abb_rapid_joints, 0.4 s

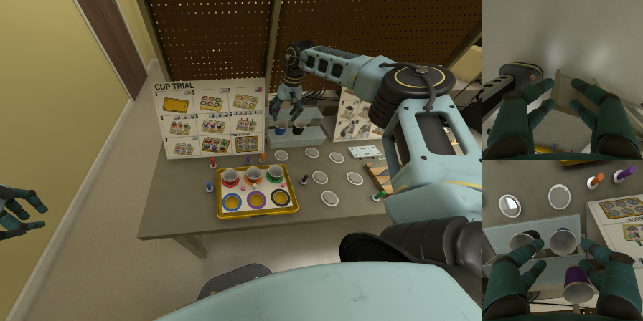R joints 101 41 -110 56 -76 84 122, 597 -358 150, 0 0 -100, 34 94 0, 52, tips 19 -34 131, 19 34 131, -19 34 131, -19 -34 131. L joints 85 87 -81 109 -89 94 32, 409 420 161, 0 0 -100, 98 17 0, 24, tips 19 20 131, 19 -20 131, -19 -20 131, -19 20 131. Torso joints 673. Base. Head -18 52. Camera 125 -23 566, 58 -19 -79, -31 -95 0
T_ROB_R: MoveAbsJ [101.2,41.1,-110.3,55.6,-76.0,84.0,122.4], vmax, fine, tool0;
T_ROB_R: g_MoveTo 51.7;
T_ROB_R: Set_thumb [18.8,-34.2,130.6];
T_ROB_R: Set_index [18.6,33.7,131.0];
T_ROB_R: Set_middle [-18.6,33.7,130.6];
T_ROB_R: Set_ring [-18.6,-34.1,130.5];
T_ROB_L: MoveAbsJ [84.8,86.6,-80.9,108.9,-89.2,93.6,32.2], vmax, fine, tool0;
T_ROB_L: g_MoveTo 23.7;
T_ROB_L: Set_thumb [18.6,20.0,131.1];
T_ROB_L: Set_index [18.6,-19.9,131.0];
T_ROB_L: Set_middle [-18.6,-20.2,131.2];
T_ROB_L: Set_ring [-18.6,19.6,130.9];
Set_torso [673.3];
Set_base [0.0,0.0,0.0];
Set_head [-18.1,52.1];

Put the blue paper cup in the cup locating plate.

T_ROB_R: MoveAbsJ [97.9,40.9,-110.5,55.3,-76.2,80.8,122.3], vmax, fine, tool0;
T_ROB_R: g_MoveTo 52.5;
T_ROB_R: Set_thumb [18.8,-34.4,130.6];
T_ROB_R: Set_index [18.6,34.0,131.0];
T_ROB_R: Set_middle [-18.6,34.0,130.6];
T_ROB_R: Set_ring [-18.6,-34.4,130.6];
T_ROB_L: Set_middle [-18.6,-19.9,130.8];
T_ROB_L: Set_ring [-18.6,19.6,130.6];
Set_base [-0.1,0.0,0.0];
